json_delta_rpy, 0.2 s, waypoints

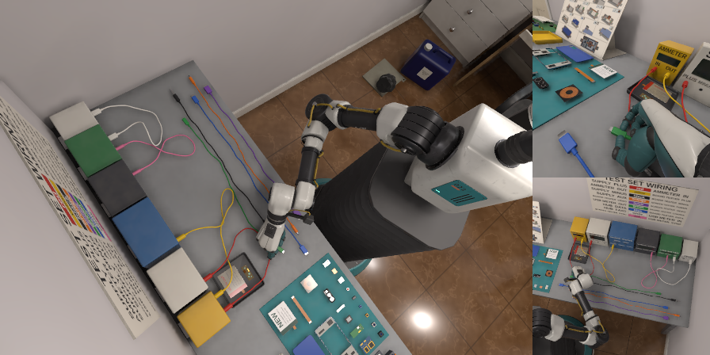R 370 -276 0, 0 42 -91, 100 -1 -1, 1, tips 18 35 106, 18 58 108, 6 44 64, -10 41 57, -21 40 52. Base. Camera 591 -435 1118, -35 0 -94, -51 84 18

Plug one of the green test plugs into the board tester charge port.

{"arm": {"position": {"x": -11.6, "y": -0.2, "z": 23.9}, "rotation": {"roll": -0.2, "pitch": -0.5, "yaw": -10.0}, "grip": 0.00, "thumb": {"thumb_x": 1.7, "thumb_y": 16.3, "thumb_z": -9.2}, "index": {"index_x": 4.1, "index_y": -16.9, "index_z": -11.2}, "middle": {"middle_x": 0.0, "middle_y": 1.0, "middle_z": -1.7}, "ring": {"ring_x": -1.0, "ring_y": 0.9, "ring_z": -0.8}, "little": {"little_x": 0.3, "little_y": 0.0, "little_z": 0.0}}, "base": {"forward": 0.1, "left": 0.0, "turn_left": 0.0}}
